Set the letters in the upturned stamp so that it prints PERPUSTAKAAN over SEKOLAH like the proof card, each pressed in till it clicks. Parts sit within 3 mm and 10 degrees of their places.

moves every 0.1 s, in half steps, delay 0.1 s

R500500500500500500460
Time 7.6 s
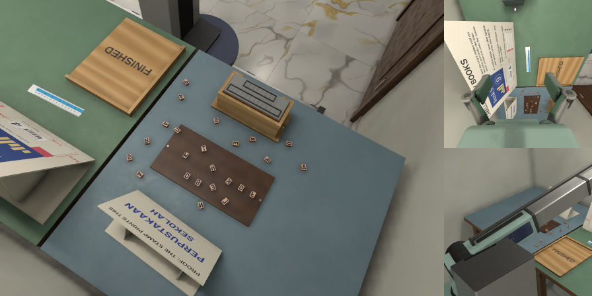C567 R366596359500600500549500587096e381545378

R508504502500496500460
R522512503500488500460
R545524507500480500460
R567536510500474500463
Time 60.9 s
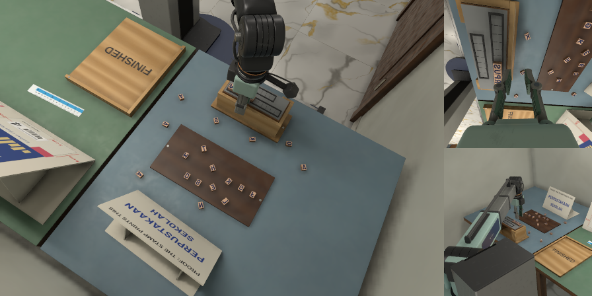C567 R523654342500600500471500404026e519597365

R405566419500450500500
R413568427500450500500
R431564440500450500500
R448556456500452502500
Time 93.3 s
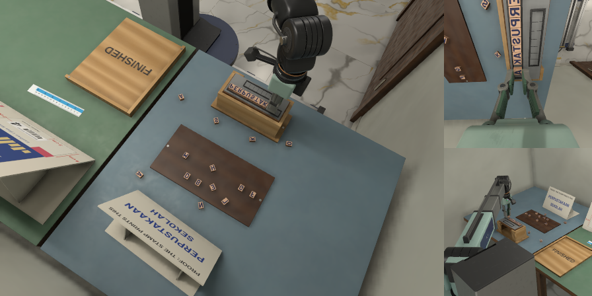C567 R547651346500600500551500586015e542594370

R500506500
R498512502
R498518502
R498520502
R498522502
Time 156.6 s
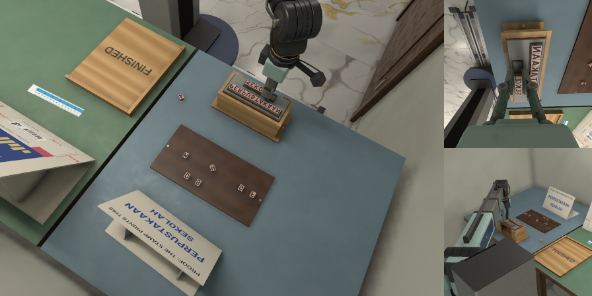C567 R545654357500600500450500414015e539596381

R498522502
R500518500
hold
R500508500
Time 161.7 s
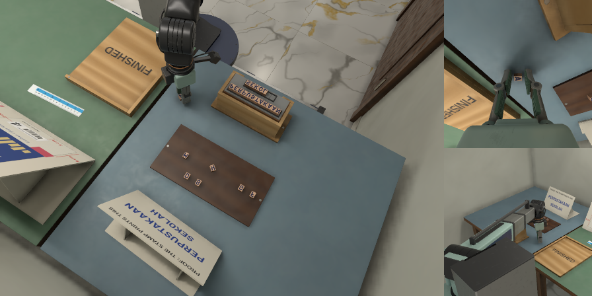C567 R488677366500600500545500411016e490616390

hold
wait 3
R500484500500504500500
R502466500500508500500
R511438498500520500500
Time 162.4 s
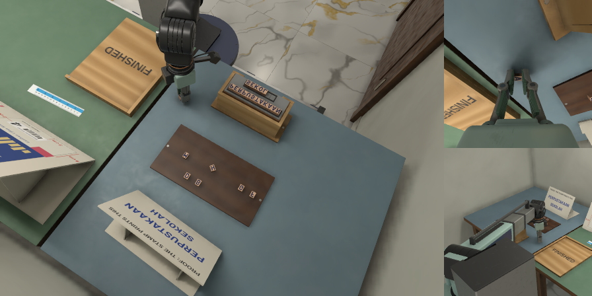C567 R488676366500600500544500410015e490614390

R525418497500532500500
R551406492500542500500
R576404487500544500500
R602414483500546500500
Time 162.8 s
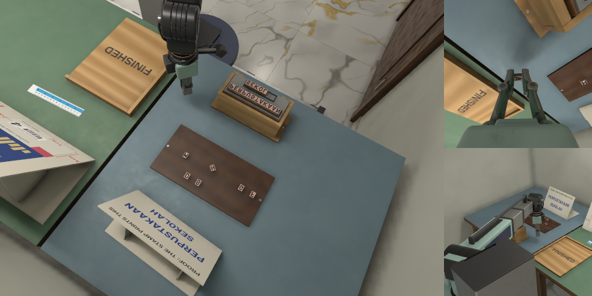C567 R493662365500600500527500404015e496602390

R616426482500546500500
R627442480500546500500
R631454479500544500500
R636466477500544498500
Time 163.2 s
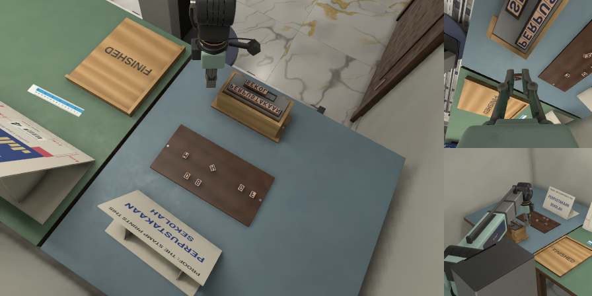C567 R512650362499600500501500400015e514592386

R638476478500546498500
R636488477500546498500
R629500480500546500500
R606516483500546500500
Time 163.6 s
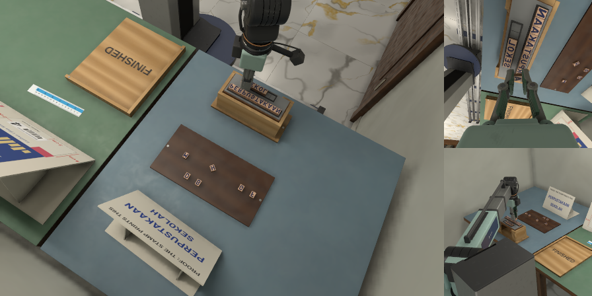C567 R535646358500600500475500403015e533590382

R578528488500544498500
R544528493498534498500
R519520496498520498500
R506510499500510500500
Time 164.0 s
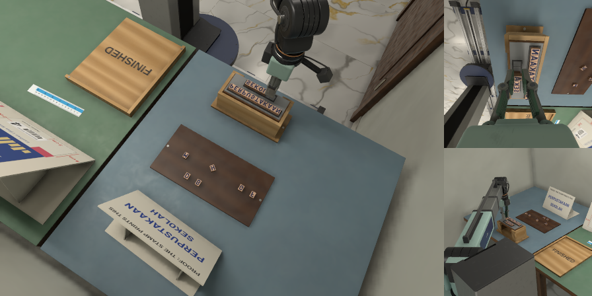C567 R547650356500600500453500412015e542594380

R502506500500504500500
hold
hold
hold
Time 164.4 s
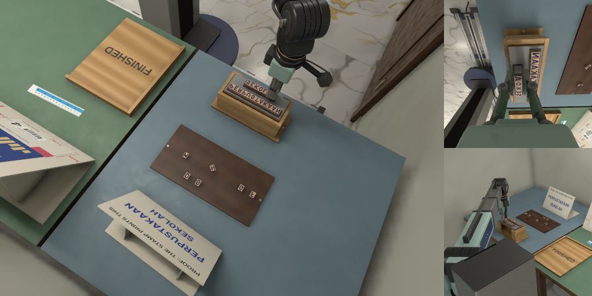C567 R548651356500600500451500413015e542594380

R500506500
R500510500
R498516500
R498520502
R498522502
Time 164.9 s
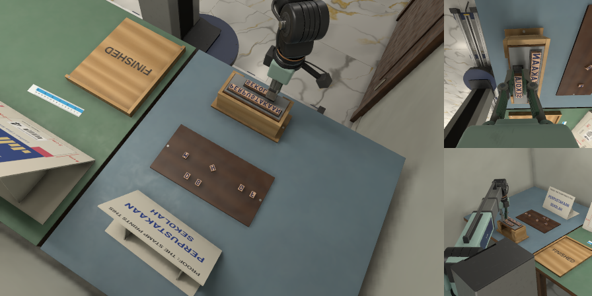C567 R548653356500600500451500413015e542596380

R498522502
R500518500
R500516500
R500506500
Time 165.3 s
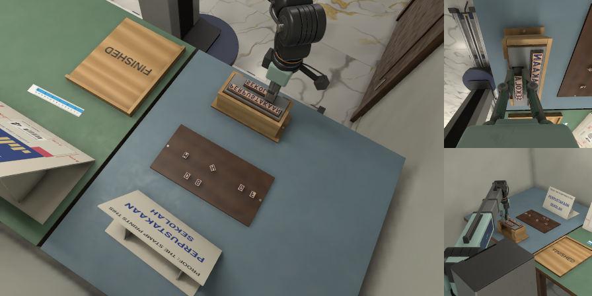C567 R547655356500600500451500413015e541597380

R500498500
R500496500
R500494500500502500500
hold
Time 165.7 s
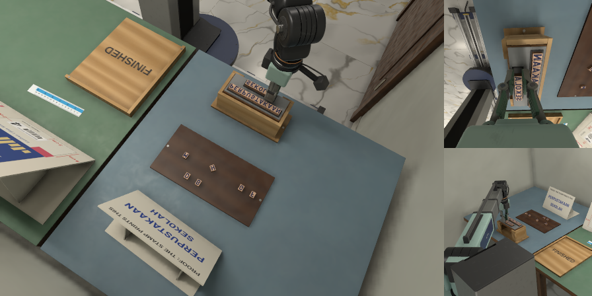C567 R547655356500600500451500413015e541597380

hold
hold
hold
R502500500500500500510
R502502500500500500507
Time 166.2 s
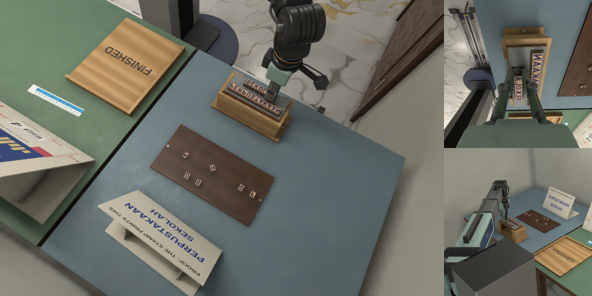C567 R547654356500600500450500413015e541597380

hold
hold
hold
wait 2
R498486500
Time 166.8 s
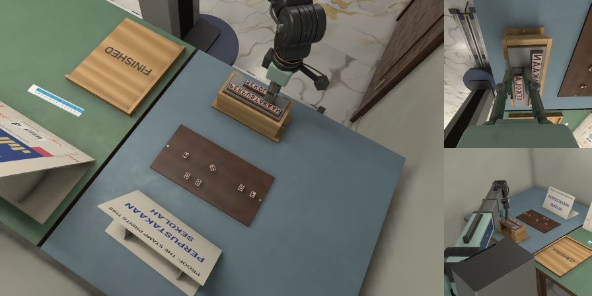C567 R547655356500600500450500413022e541597380

R495472495500498500504
R477466473500486500500
R458474446500474500500
R437494419500462500500
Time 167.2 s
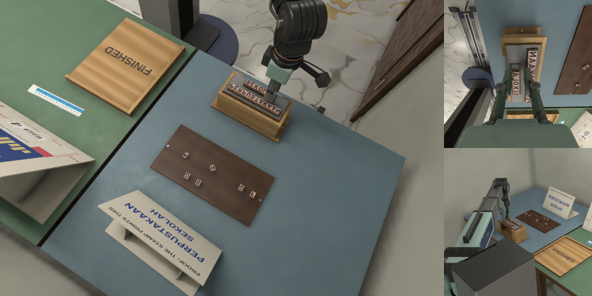C567 R544650352500600500456500410026e539593377

R423512402500454500500
R416528392500450500500
R414538392500450500500
R416546393500450502500
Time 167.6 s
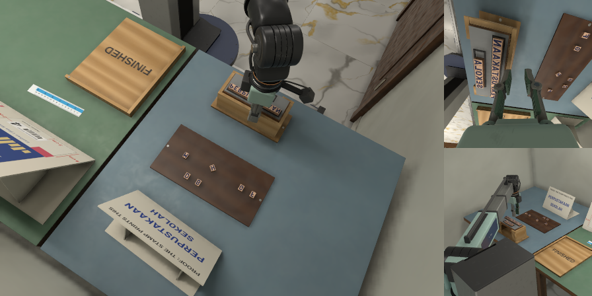C567 R531653335501600500482500402026e528596360

R418550395500450502500
R419556399500450502500
R426562407500450500500
R440562426500450500500
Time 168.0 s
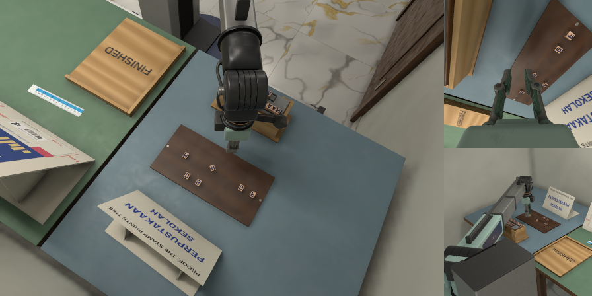C567 R518663319500600500511500401026e516604343

R458556446498452500500
R476544470498464500500
R489528485500478500500
R497514495500490500500
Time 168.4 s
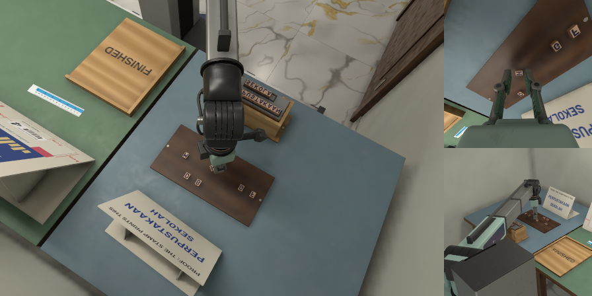C567 R512671312500600500533500406026e511611336

hold
hold
hold
hold
R500514500500498500500
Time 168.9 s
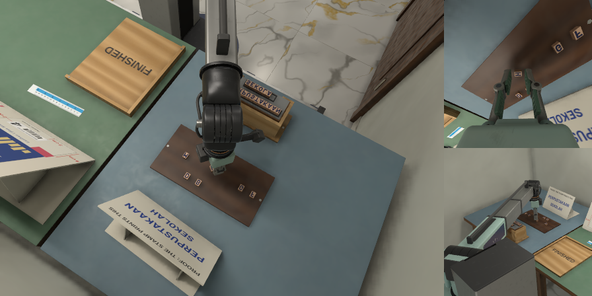C567 R512671311500600500534500406026e511612336

R502526500500496500500
R502528500
R502518500
R500508500
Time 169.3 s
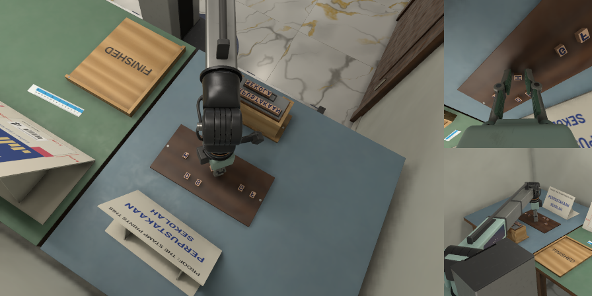C567 R512675312500600500536500407026e511615336

hold
R500502500500500500474
hold
hold
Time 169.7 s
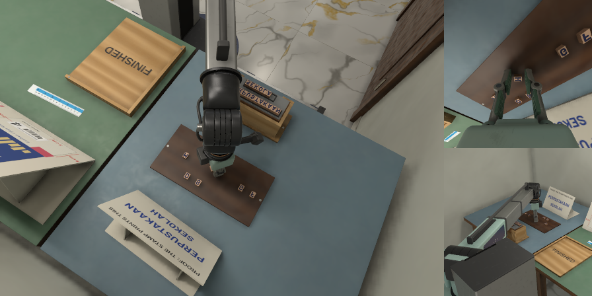C567 R512676312500600500536500407015e511616336

hold
hold
hold
R500484500500502500500
R503468505500508500500
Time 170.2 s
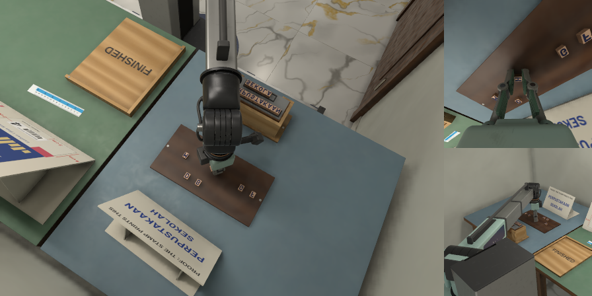C567 R512675312500600500536500407015e511615336

R516446520500518500500
R533436540500530500500
R553432560500536500500
R568432576500540500500
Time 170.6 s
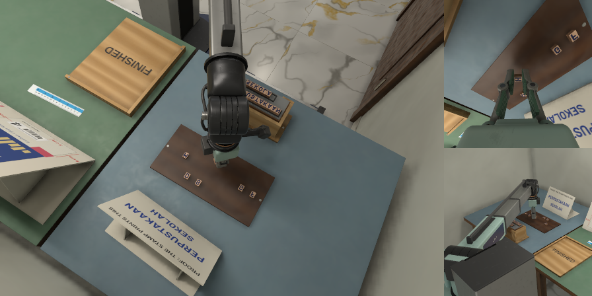C567 R517666317500600500522500403015e515607342

R576436585500540500500
R581442591500542500500
R583448593500540500500
R584454595500540500500
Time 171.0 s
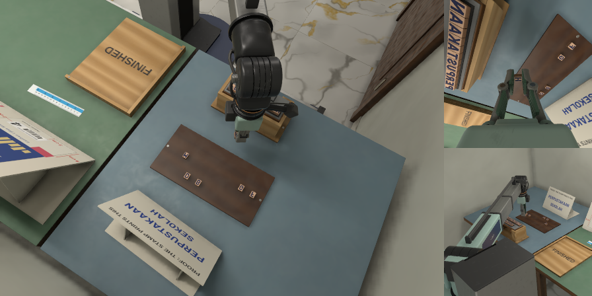C567 R530655331500600500499500400015e527598356

R584460597500540500500
R584466595500540500500
R576478587502540500500
R564490573502542498500
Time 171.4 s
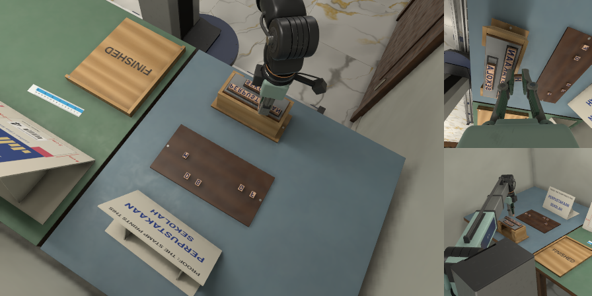C567 R544649347499600499476499403015e539592372

R547504551500542498500
R528514532500540498500
R513518515500530500500
R505516505500518500500
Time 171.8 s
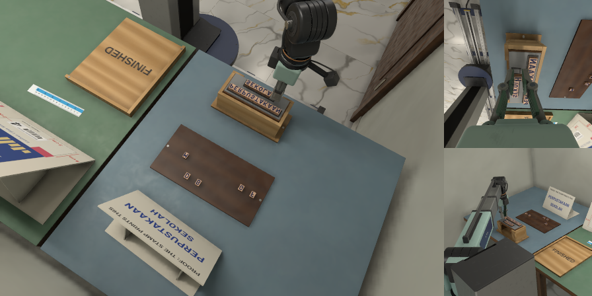C567 R550651354500600500455500411015e544594378

R502510500500510500500
R500504500
hold
hold
